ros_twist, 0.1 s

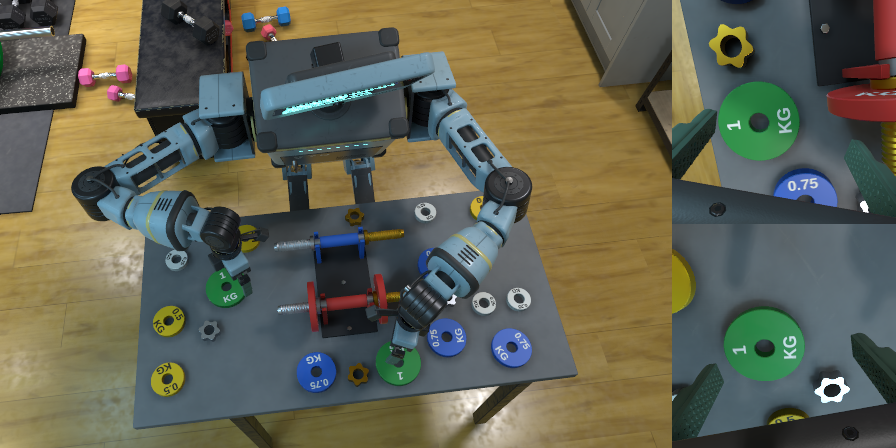R 394 -269 915, 5 -3 -100, 88 47 2, 110. L 598 92 919, -3 -18 -98, -93 36 -3, 110. Base. Camera 983 -60 2151, -49 3 -87, 12 99 -2

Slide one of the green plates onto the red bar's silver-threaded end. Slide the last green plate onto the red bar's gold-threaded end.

right_twist: {linear: {x: -0.057, y: -0.048, z: -0.070}, angular: {x: 0.11, y: 0.09, z: -0.45}}
right_gripper: {position: 0.110}
left_twist: {linear: {x: 0.080, y: -0.046, z: -0.082}, angular: {x: 0.51, y: -0.07, z: -0.11}}
left_gripper: {position: 0.110}
cmd_vel: {linear: {x: 0.000, y: 0.000}, angular: {z: 0.00}}
